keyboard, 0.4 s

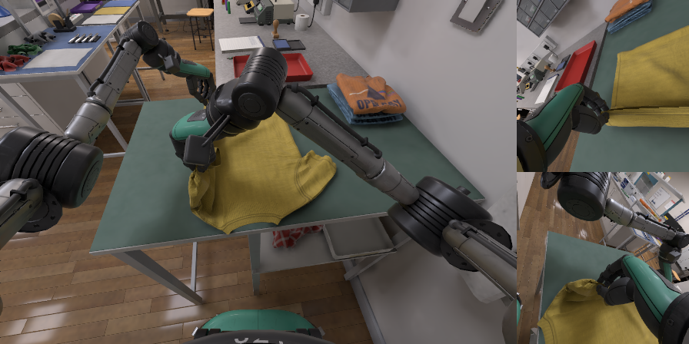R -112 304 263, -8 100 4, -90 -8 43, 0, tips 16 44 122, 21 59 125, 4 56 125, -12 52 122, -28 54 110. L -161 358 572, 4 100 3, -77 5 -64, 0, tips 17 -45 121, 21 -59 125, 4 -57 124, -12 -54 122, -27 -56 110. Base. Head 0 45. Camera 1315, 0 77 63, 100 0 0

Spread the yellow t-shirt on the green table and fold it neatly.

R> d25 f10 w1 i1 e4 j1 L> d11 f3 w2
